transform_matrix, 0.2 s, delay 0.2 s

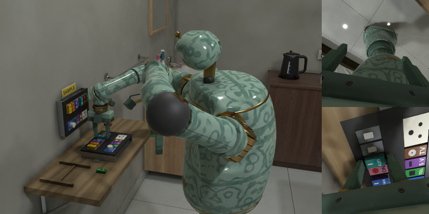R 462 -393 904, 0 1 -100, -92 40 0, 47. L 279 122 1112, 0 0 -100, 0 -100 0, 110. Base. Camera 409 1041 1567, -14 -93 -35, -99 15 2
right matrix: -0.403 -0.915 0.001 0.462 -0.915 0.403 0.011 -0.393 -0.010 0.004 -1.000 0.904; gripper: 0.047
left matrix: 1.000 0.000 -0.001 0.279 0.000 -1.000 0.000 0.122 -0.001 0.000 -1.000 1.112; gripper: 0.110
base: 0.000 0.000 0.000

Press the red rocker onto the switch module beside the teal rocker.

right matrix: -0.391 -0.920 0.001 0.456 -0.920 0.391 0.011 -0.407 -0.010 0.003 -1.000 0.926
left matrix: 1.000 0.000 0.000 0.279 0.000 -1.000 0.000 0.122 0.000 0.000 -1.000 1.112
